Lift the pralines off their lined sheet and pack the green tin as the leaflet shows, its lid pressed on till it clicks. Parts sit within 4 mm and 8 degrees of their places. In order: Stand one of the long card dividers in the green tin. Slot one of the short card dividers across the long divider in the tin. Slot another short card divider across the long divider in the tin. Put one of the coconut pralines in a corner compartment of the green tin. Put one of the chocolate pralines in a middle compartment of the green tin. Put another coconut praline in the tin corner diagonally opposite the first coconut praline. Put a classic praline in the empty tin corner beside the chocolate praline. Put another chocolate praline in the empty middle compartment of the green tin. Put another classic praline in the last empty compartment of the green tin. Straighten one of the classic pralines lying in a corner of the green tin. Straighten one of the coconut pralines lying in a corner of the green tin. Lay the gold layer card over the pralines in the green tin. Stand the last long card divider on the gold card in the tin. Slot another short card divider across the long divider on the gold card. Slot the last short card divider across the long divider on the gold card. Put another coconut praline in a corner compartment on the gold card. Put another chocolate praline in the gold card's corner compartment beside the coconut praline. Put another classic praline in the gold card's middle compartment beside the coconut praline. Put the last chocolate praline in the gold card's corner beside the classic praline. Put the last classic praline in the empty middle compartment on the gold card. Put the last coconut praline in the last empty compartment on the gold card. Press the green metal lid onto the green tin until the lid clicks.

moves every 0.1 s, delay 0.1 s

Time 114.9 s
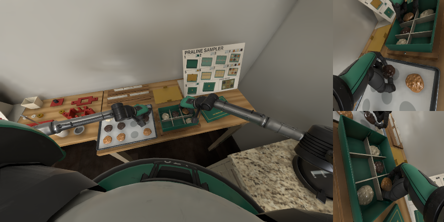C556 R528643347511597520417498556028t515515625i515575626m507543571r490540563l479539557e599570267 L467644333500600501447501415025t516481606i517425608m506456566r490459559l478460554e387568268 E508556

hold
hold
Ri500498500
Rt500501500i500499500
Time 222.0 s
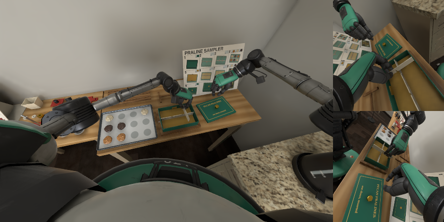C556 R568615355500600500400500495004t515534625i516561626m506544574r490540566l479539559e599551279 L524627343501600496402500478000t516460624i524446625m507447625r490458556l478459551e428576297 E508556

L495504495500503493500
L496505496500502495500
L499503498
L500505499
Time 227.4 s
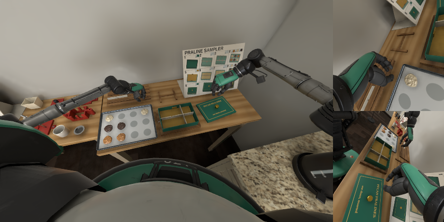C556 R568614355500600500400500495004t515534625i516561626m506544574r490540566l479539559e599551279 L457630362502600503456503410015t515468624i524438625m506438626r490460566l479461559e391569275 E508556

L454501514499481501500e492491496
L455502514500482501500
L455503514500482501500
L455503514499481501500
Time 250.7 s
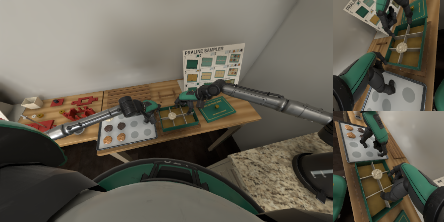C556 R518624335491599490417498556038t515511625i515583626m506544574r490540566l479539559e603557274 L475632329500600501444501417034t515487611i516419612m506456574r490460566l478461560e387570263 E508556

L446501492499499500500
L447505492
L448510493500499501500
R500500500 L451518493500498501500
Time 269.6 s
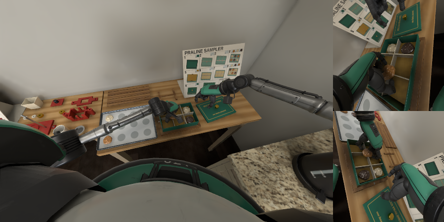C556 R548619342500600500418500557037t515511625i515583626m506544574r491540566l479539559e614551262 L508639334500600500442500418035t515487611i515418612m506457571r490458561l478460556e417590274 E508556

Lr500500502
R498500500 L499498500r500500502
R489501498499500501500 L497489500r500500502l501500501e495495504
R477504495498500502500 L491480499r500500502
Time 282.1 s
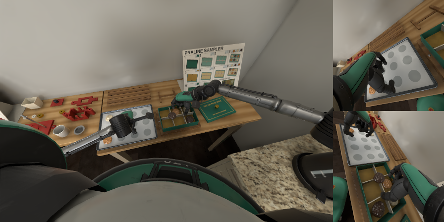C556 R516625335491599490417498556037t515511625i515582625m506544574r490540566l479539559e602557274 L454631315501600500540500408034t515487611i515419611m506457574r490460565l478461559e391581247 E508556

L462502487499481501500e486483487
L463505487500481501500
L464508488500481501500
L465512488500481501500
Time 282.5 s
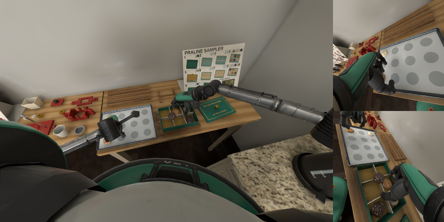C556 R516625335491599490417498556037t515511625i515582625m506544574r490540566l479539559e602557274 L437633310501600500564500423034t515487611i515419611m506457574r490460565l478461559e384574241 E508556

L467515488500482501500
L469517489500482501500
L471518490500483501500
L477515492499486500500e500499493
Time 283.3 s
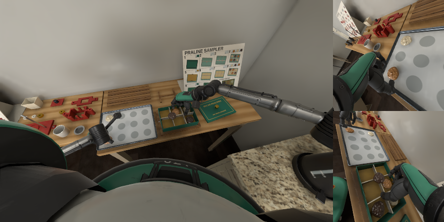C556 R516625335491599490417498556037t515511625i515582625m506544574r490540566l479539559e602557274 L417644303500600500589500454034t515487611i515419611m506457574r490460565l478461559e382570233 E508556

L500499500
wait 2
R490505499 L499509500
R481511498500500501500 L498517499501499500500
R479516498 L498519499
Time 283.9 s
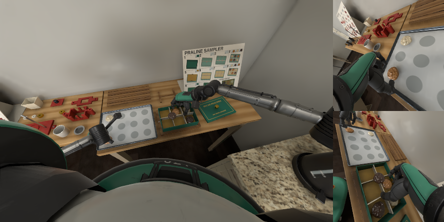C556 R514626335491599490417498556037t515511625i515582625m506544574r490540566l479539559e601558275 L417646303500600500589500454034t515487611i515419611m506457574r490460565l478461559e383570233 E508556

R482517497 L499515499
R488518497 L500508499
R494516498e493505503 L501502500
R499509499
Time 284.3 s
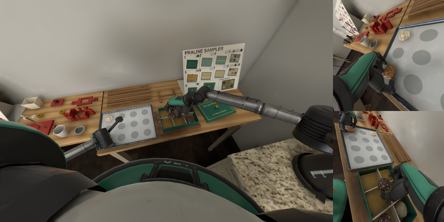C556 R507633334490599489417498556037t515511625i515582625m506544574r490540566l479539559e595562277 L417652302500600500589500455034t515487611i515419611m506457574r490460565l478461559e385573232 E508556

R500503500 Lt500501500
R500500500 Li500500501
hold
hold
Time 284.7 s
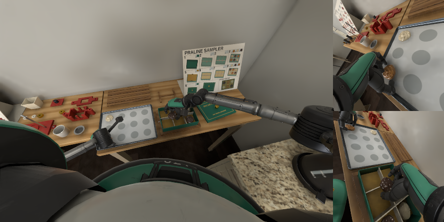C556 R506636334490599490417498556037t515511625i515582625m506544574r490540566l479539559e595563277 L417652303500600500589500455035t515488611i515419612m506457574r490460565l478461559e385573232 E508556

hold
Rt500506500i500494500 L500502500t501495496i501505496
Ri500490500
Ri500495500 L500502500
Rt500504500i500495500 L499502500t501496499i501503499
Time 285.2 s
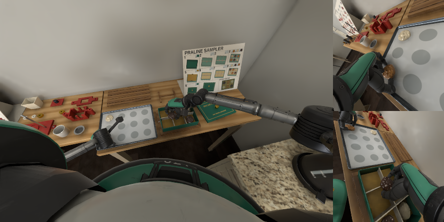C556 R506636334490599490417498556029t515515625i515576625m506544574r490540566l479539559e595563277 L417652303500600500589500455028t516483607i516424608m506457574r490460565l478461559e385574232 E508556

Rt500502500i500498500m500500499r500500499 L500502500t501495499i501506499
Rm500500498r500500498l500500499 L500502500
Rt501503500i501496500m500500497l500500498 Lt500500499i500501499
Rr500500498 Lt499497499i500503499m500500498r500499498l501499499
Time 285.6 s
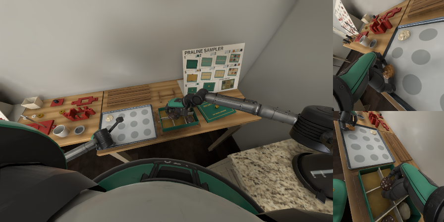C556 R506636334490599490417498556029t515516625i515576625m506544573r490540565l479539559e595563277 L417653303500600501589500455025t517481607i517426608m506457574r490460565l478461559e385574232 E508556

Lm500500497r500500497l501499498
R500499500 Lm500500497r500500497l501500497
R498493501 Lm500500497r500500497l500500498
R495488503500500499500 L500500499m500500497l500500498
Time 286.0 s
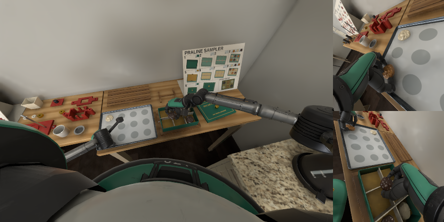C556 R506635334490599490417498556029t515516625i516575626m506544571r490540563l479539557e595562277 L417653303500600501589500455025t516481606i516426607m506457570r490460562l479461556e385574232 E508556

R485491508 L500497499m500500497r500499498l500499498
R477497512 L500493500
R477501512 L499490501
R482501510 L500489501m500499499r499499499l500499499
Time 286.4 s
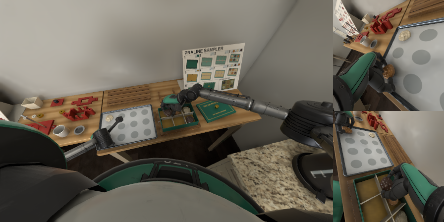C556 R499632338491599489417499556028t515516625i516575626m506544571r490540563l479539557e590562281 L417651302500600500589500455024t516481606i516426607m506457567r491459560l479460555e385573232 E508556

R490500505 L501486500
L501484499e494491503
L500489500
hold
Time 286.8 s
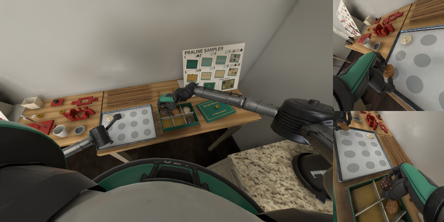C556 R495633340491599489417499556028t515516625i516575626m506544571r490540563l479539557e585563283 L417645303500600501589500455025t516481606i516426607m506456567r490459559l478459554e383570232 E508556

L500499500
hold
hold
L500500500
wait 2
R501505501
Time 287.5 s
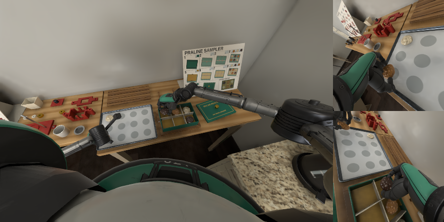C556 R495633340491599490417499556028t515516625i516575626m506544571r490540563l479539557e585563283 L417645303500600500589500455025t516481606i516426607m506456567r490459559l478459554e382570232 E508556

R503510501500500501500
R502511500
R501509500
R500506500
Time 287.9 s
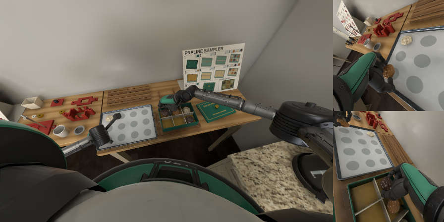C556 R496637340490599490417498556028t515516625i516575626m506544571r490540563l479539557e585565282 L417645303500600500589500455025t516481606i516426607m506456567r490459559l478459554e382570232 E508556

R500502500
hold
hold
hold
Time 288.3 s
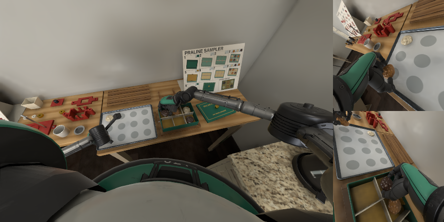C556 R496638340490599489417498556028t515516625i516575626m506544571r490540563l479539557e584566282 L417645303500600500589500455025t516481606i516426607m506456567r490459559l478459554e382570232 E508556

Ri500498499m500500499r500500499l500500499 L507495502500504500500
Rt500501500i500499500m500500499l500500499 L514491505500509500500
Rt500499500i500501500m500500501r500500501l500500501 L522486508500513500500
R500498500t500498500i500501500m500500501r500500501l500500501 L528483510500516500500
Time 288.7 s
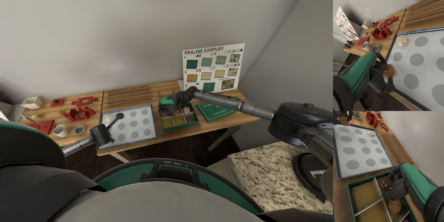C556 R496638340490599490417498556029t515516625i515576626m506544570r490540563l478539557e584566282 L421643304500600500585500447025t516481606i516426607m506456567r490459559l478459554e382570234 E508556

R501490501t500498500i500502500 L531483510500518500500
R503481502t500498500e507489503 L532484511500519500500
R511476502501500499500t500500499i500502500m500500501 L533486511500519499500
R520476501501500498500t500501500m500500502r500500501l501500501 L534488511500518499500
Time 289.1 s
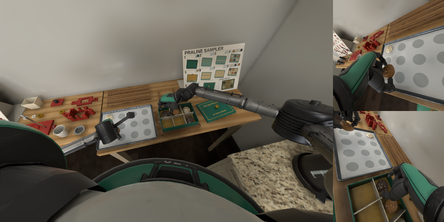C556 R497632340490599490417498556032t515513625i515578626m506544571r490540564l478539558e586563283 L434635309499600500567501426025t516481606i516426607m506456567r490459559l478459554e383572238 E508556

R533481501502500498500t500502500m500500502r500500502 L534491511500518500500
R545488501502500497500m500500502l500500502 L535493512500519500500e509511515
R550491502502500497500l500500501 L535496512500519499500
R550491502502500498500 L536498512500518499500
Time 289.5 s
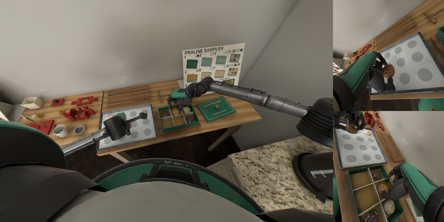C556 R513625341494600493417499556031t515515625i515579626m506543574r490540565l479539559e596558279 L449632314499600500544500410025t516481606i516426607m506456567r490459559l478459554e387577244 E508556

R549492502502500498500 L535500512500518499500
R549492502502500497500e523488481 L535500513500518499500
R547492502502499497500e520488482 L536500513500518499500
R544492502502499498500e517491482 L536499512501518499500
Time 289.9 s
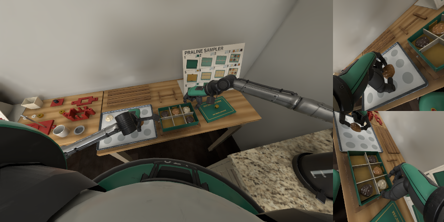C556 R537621342498600498417500556031t515515625i515579626m506543574r490540566l479539559e610552268 L467632320499600500515500401025t516481606i516426607m506456567r490459559l478459554e396585253 E508556

R535494501502500498500 L536499512501519499500
R524496501 L536500512500519500500t501498499
R512498501 L535500512500518500500
L535500513500518499500
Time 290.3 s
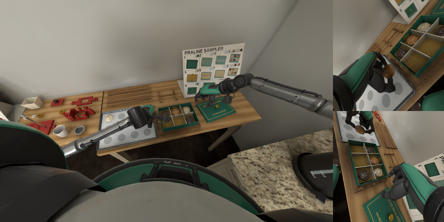C556 R548619343500600500417500556031t515515625i515579626m506543574r490540566l479539559e613550263 L481631325499600500490500401025t516481606i516426607m506456567r490459559l478459554e401588258 E508556

L535500513500518499500
L535500512500518499500
R500500499 L535501512500518499500e517500523
L534502512500518499500
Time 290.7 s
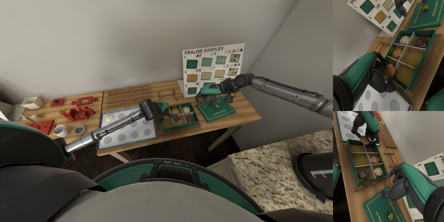C556 R549619343500600500417500556031t515515625i515579626m506543574r490540566l479539559e614550263 L499632331499600500460500408025t517481606i516426607m506456567r490459559l478459554e412590270 E508556

L526508509500514499500
L517515506500508499500
L508517502500504499500
L502514500
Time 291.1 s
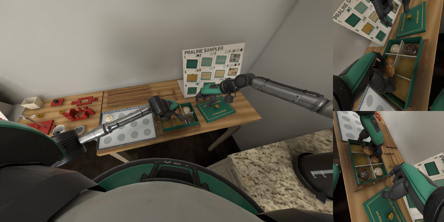C556 R549619342500600500417500556031t515515625i515579626m506543574r490540566l479539559e614550262 L507636334499600500447500415025t517480606i516426607m506456567r490459559l478459554e417591274 E508556

L499508499
hold
hold
hold
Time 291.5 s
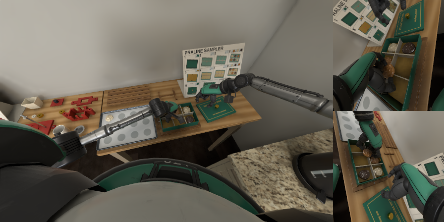C556 R549619343500600500417500556031t515515625i515579626m506543574r490540566l479539559e614550263 L507639334500600500446500416025t517480606i516426607m506456567r490459559l478459554e417591273 E508556

Rt500495500i500504500 Lt500499500i500502500
Lt500500501i500501500
Lt499501500i500499500
Lt499502500i500498500
Lt499503500i500497500
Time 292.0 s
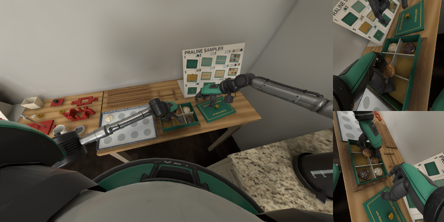C556 R549619343500600500417500556037t515511625i515582626m506543574r490540566l479539559e614550263 L507639334500600501446501416026t516481607i516425607m506456567r490459559l478459554e417591273 E508556

Lt500503502i499497501
Lt500504504i499495504m500501503r500500502l500500502
Lt499504504i499496504m500501505r500501504
Lm500500505r500501505
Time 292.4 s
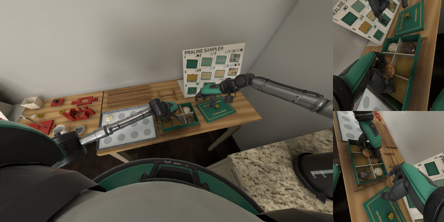C556 R549619343500600500417500556037t515511625i515582626m506543574r490540566l479539559e614550263 L507639334500600500446500416032t516485609i515420610m506456568r490459561l478459555e417591273 E508556

Lm500500504r500501503l500500502
Lm500500503r500500502
Lr500500502
R494501499 L498494501l500500501
R483503497499500501500 L495483501
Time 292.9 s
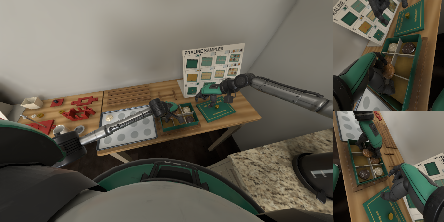C556 R549619343500600500417500556037t515511625i515582626m506543574r490540566l479539559e614550263 L507639334500600500446500416035t515487611i515419612m506457574r490460565l478459557e417591273 E508556

R469505493497500502500 L487480501500496500500
R457508491496500503500 L479485501500488500500l501501501
R451509490496500504500e484507517 L471493501500483500500
R451508489496500504500 L466497501500482500500
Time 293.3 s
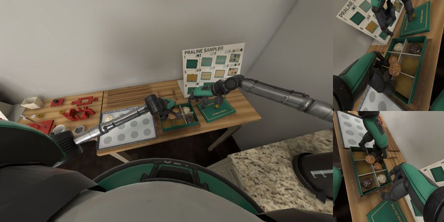C556 R536621340497600496417500556037t515511625i515582626m506543574r490540566l479539559e610553267 L502632334500600501454501411035t515487611i515419612m506457574r490460566l478459558e414590272 E508556

R457506491496500504500 L463499501499482501500
R468506492497500503500 L462500501499481501500l500501501
R481503496499500502500 L463500502500481500500
R492501498 L463500502500481501500e484494489
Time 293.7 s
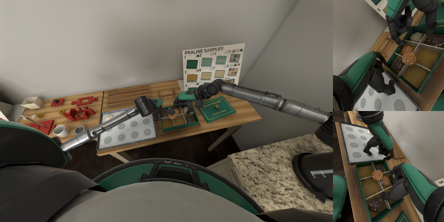C556 R518625336492599490417499556037t515511625i515582626m506543574r490540566l479539559e603556273 L486632335500600500480500402035t515487611i515419612m506457574r490460566l478460559e407589266 E508556

L463500501500482501500
L463500501500482501500
L463500501500481500500
R500500500 L462500502500481501500
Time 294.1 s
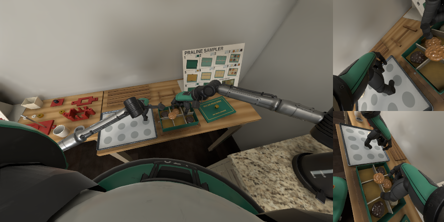C556 R516625335491599490417498556037t515511625i515582626m506543574r490540566l479539559e602557274 L470632335500600500508500400035t515487611i515419612m506457574r490460566l478461560e400587261 E508556

L463500502500482501500
L463500502500482501500
L463499502500481500500
L463499502500481500500e491493495
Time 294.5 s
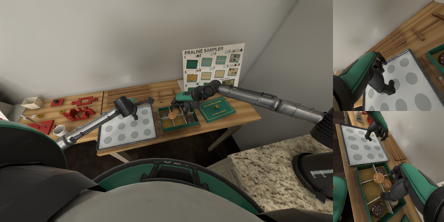C556 R516625335491599490417498556037t515511625i515582626m506543574r490540566l479539559e602557274 L453632336500600500535500406035t515487611i515419612m506457574r490460566l478461560e396584256 E508556

L463501501499481501500
L463502501499481501500
L464504502500482501500
L465507502500482501500
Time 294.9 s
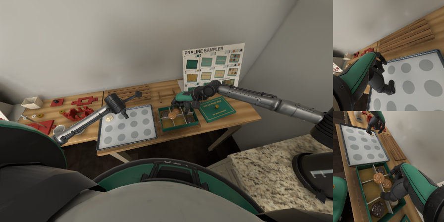C556 R516625335491599490417498556037t515511625i515582626m506543574r490540566l479539559e602557274 L437632337500600500561500421035t515487611i515419612m506457574r490460566l478461560e393582253 E508556

L465511501500481500500
L467513501500481500500
L468516501500482501500e503503500
L469517502500483501500e503503501
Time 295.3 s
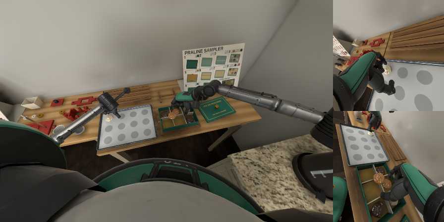C556 R516625335491599490417498556037t515511625i515582626m506543574r490540566l479539559e602557274 L422637338501600500580499441035t515487611i515419612m506457574r490460566l478461560e393583251 E508556

L474515502500485501500
L481512501500488500500
L488507500500493500500
L495502500500497501500
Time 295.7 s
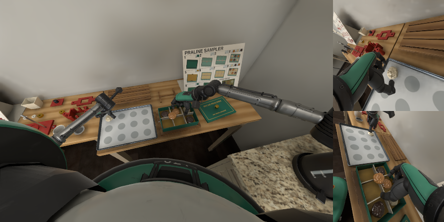C556 R516625335491599490417498556037t515511625i515582626m506543574r490540566l479539559e602557274 L410643338501600500592499460035t515487611i515419612m506457574r490460566l478461560e395584251 E508556

hold
L501500500
hold
hold
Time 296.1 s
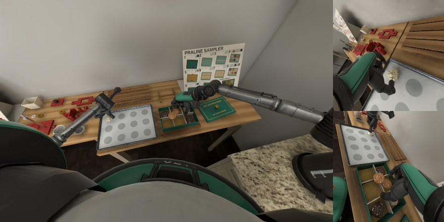C556 R516625335491599490417498556037t515511625i515582626m506543574r490540566l479539559e602557274 L409644338500600500593500463035t515487611i515419612m506457574r490460566l478461560e395585252 E508556

hold
R491505499 L500509499
R482511498 L501517499501501499500
R479516497499500500500 L500519500
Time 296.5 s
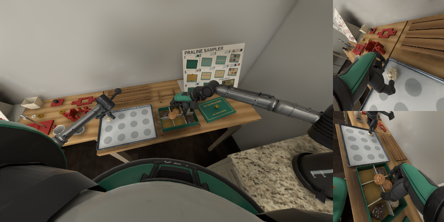C556 R513627335491599490417498556037t515511625i515582626m506543574r490540566l479539559e601558275 L409647338500600500593500462035t515487611i515419612m506457574r490460566l478461560e396585252 E508556

R482517497 L500515500500500500500
R488517497 L500509500
R494516498e494505502
R499510499
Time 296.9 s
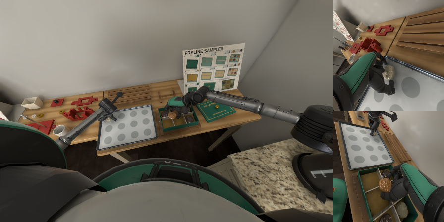C556 R506635334491599489417499556037t515511625i515582626m506543574r490540566l479539559e595562278 L409652338500600500593500462035t515487611i515419612m506457574r490460566l478461560e397587251 E508556

hold
Li500500501
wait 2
Rt500506500i500495500 L500502499t501495496i501505496
Rt500511500i500490500 L500503499
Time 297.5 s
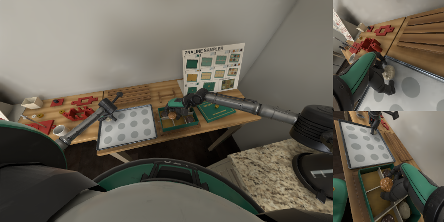C556 R506636334491599489417499556037t515511625i515582626m506543574r490540566l479539559e594562278 L409651339500600500593500462035t515487611i515419612m506457574r490460566l478461560e397587251 E508556

Rt500504500i500497500m500500499r500500499 L500503499
Ri500499500m500500501r500500501 L500502500t501497499i501503499
Rt500502499i500496499m500500499r499500500 Lt501495500i501505500
Rm500500498r500500499l500500499 L500501500
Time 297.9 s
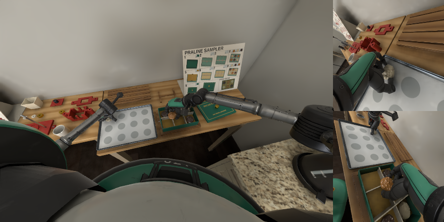C556 R506636334491599489417499556029t515516625i515577625m506543574r490540566l479539559e595562277 L409653338500600500593500462025t516481607i517425608m506457574r490460566l478461560e398587251 E508556

Rm500500497r500500498l500500498 L500501500t500500499i500501500
Rr500501498 Lt500498499i500503499m500500499r500500498l501500499
Rr500501498l501500498 Lm500500497r500500497l501500497
R500499500i500498500m500500499 Lt500497499
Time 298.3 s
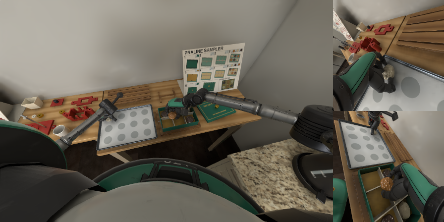C556 R506636334491599489417499556028t515516624i515575625m506543571r490541564l478539558e595562277 L409653338500600500593500462025t516482607i516426607m506457573r490460565l479461559e398587251 E508556

R501493499 Lm500500497r500500497l501500497
R505488496501500500500 Lm500500497r500500497
R513491490 L500497500m500500497l500499498
R520497485 L501493499
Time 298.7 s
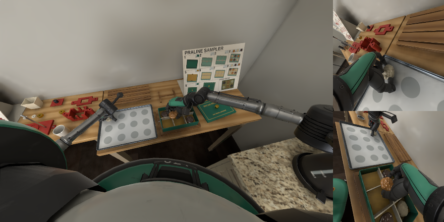C556 R508632333491599490417498556028t515517624i515576625m506543571r490541563l479539557e596561277 L409653338500600500593500462025t516481607i516425607m506456569r490460562l479461555e398587251 E508556

R520500484 L500490500m500499498r500499498l500499499
R516501487 L500489500
R509501492 L500486500
L500484500e494493501
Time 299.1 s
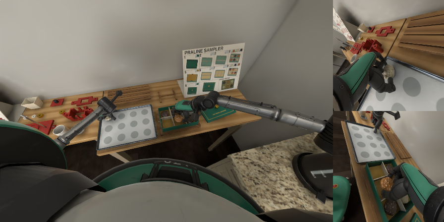C556 R516633327491599490417498556028t515517624i515576625m506543571r490541563l479539557e604560271 L409648338500600500593500462025t516481606i516425608m506456567r490459560l479460554e397586251 E508556

R500500500 L499489500e495494502
hold
L500500500
hold
